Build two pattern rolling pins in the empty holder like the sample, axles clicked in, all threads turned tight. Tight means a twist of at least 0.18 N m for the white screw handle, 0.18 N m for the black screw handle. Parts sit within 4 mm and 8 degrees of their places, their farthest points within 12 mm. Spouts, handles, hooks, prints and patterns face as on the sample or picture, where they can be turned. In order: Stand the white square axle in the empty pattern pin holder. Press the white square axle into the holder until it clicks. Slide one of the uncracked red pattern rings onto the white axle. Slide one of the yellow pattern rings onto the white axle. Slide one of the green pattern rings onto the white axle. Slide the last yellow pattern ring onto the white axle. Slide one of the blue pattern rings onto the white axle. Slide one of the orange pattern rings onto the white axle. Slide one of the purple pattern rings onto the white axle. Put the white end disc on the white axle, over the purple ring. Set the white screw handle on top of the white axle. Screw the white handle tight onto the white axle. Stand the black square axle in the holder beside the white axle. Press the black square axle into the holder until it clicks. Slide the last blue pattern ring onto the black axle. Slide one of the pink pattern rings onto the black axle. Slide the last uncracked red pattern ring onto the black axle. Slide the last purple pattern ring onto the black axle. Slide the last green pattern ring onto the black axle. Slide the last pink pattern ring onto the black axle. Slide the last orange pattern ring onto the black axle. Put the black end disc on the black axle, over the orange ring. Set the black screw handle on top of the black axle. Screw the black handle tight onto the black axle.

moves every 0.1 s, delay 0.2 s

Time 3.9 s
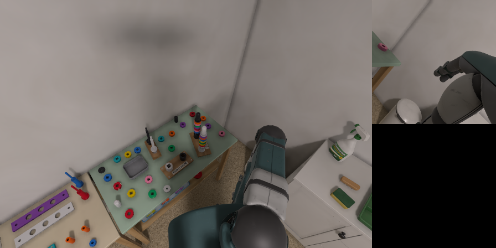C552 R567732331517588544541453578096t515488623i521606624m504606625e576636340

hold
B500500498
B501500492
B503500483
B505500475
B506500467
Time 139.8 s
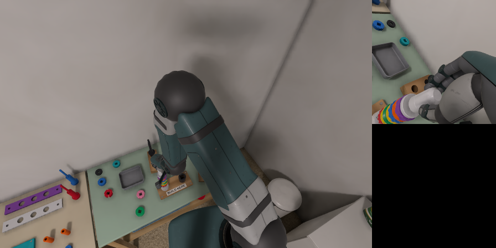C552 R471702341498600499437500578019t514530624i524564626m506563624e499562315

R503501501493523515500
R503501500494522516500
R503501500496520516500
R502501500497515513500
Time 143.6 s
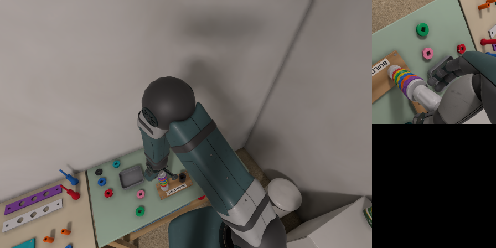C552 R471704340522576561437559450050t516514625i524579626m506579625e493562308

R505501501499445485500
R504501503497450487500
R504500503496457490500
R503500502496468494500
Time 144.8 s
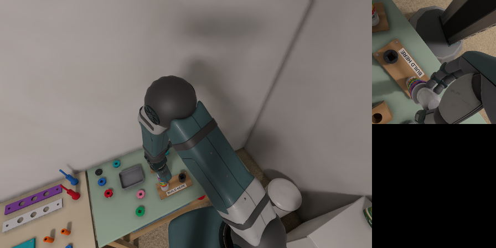C552 R472705340465580549546560435035t515521625i524570626m506572626e495562311

Rt501509498m500499498
R500500499501509501500t500506499
R498500498501525500500t500505499i499498500
R496500498500540500500t501506498m500497499
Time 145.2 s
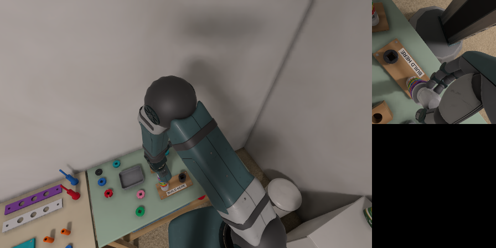C552 R472705340466580550545560434035t515522624i524572625m506573625e494562310

R495500498500551500500t502507498m500497499
R494500499500557500500t502506499
R494500501500559500500
R494500502501559500500t501507499i500498499
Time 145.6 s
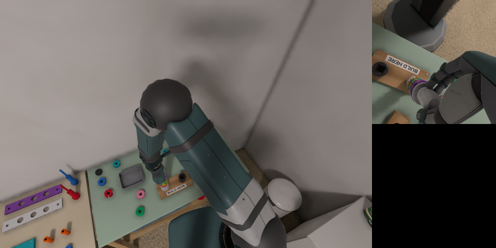C552 R471705340503580560496560420034t515523624i523571625m506572624e491564309

R495500503501559500500t501509499i500496499m500495499
R496500504501559500500
R497500505501558500500
R499500506501559500500t502510499
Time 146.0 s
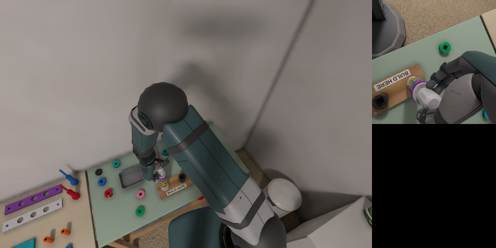C552 R470705340549580535436560453034t514522624i524570625m506572624e491567312

R500500506501559500500
R501500506500559500500t503510498
R503500506500558500500
R504500505500558500500
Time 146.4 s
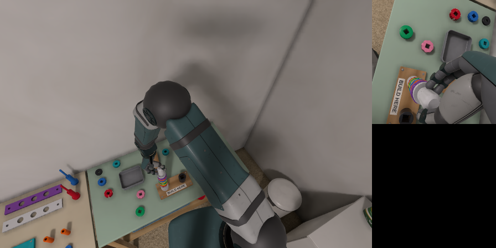C552 R470705341558580484423560521034t514522624i524570625m506572625e493569316

R504500504500559500500
R505500503500559500500
R506500502500559500500
R506500500499558500500
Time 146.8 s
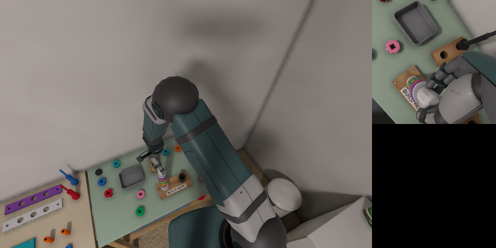C552 R471705342524580445468560574033t515523624i524570625m506572625e498567319

R505500499499558500500
R505501498499559500500
R505500496499559500500
R504500495499559500500
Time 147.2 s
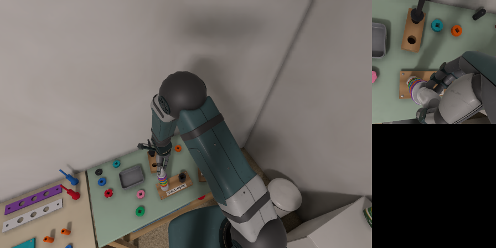C552 R471705341472580447537560571033t515523624i524570625m506572625e500565319

R503501495499559500500
R501500494499558500500
R500500494500559500500
R499500495500555500500
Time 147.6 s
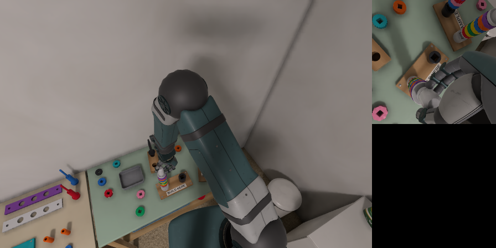C552 R472705341440580495579560507033t516523624i524570625m506572625e499563315

R499500496500547500500
R499500497500532500500t500508498m500495499
R500500498500515500500t500507499m500496499
Rt501508499
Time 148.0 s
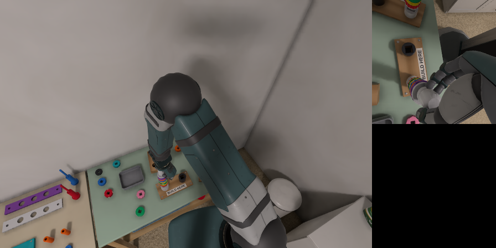C552 R472705341449580532568560457033t515523624i524570625m506572625e496562312

R501500500m500496499
hold
Rt501504500i500498500m500498500
Rt500500499i500499500m500499500
Rt500498500i500502500m500502500
Rt500496500i500505500m500505500
hold
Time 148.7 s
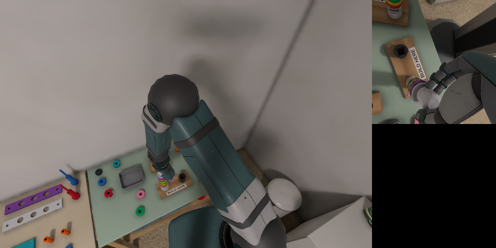C552 R472705340452580536564560452036t515521624i524571625m506572625e496563312

hold
hold
Rt500499500i500501500
R501500501500491500500i500502500
R502500503500475500500t500499500m500501500
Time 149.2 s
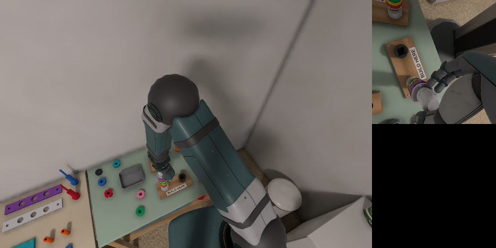C552 R472705340452580536564560452043t515518624i524575625m506576625e496562312

R502500504500460500500
R501500505500449500500t500499500
R500500506500443500500
R499500507500441500500
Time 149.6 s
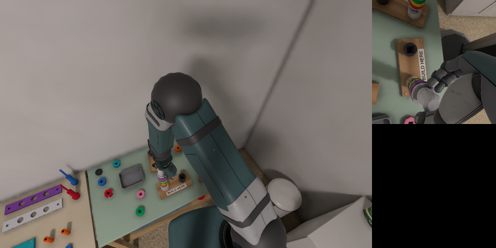C552 R472705341441580511579560485045t515517624i524577625m506577625e498563315

R497500506500441500500
R496500505500441500500
R495500504500441500500
R495500502500441500500
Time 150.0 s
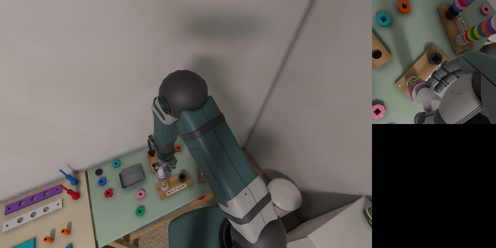C552 R471706342454580461561560551046t515517624i524577625m506577625e500565318

R494499501500442500500
R494499500500442501500
R494500499500441500500
R494500498500441500500
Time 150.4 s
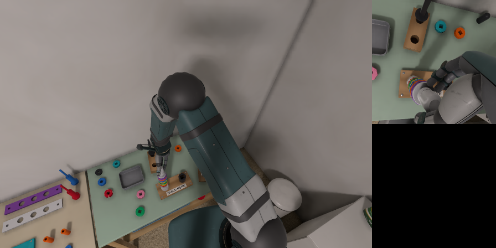C552 R471705342502580440498561580046t515517624i524577625m506577625e498567319

R495500496500441500500
R497500495500442500500
R498500494500442500500
R499500494500441500500
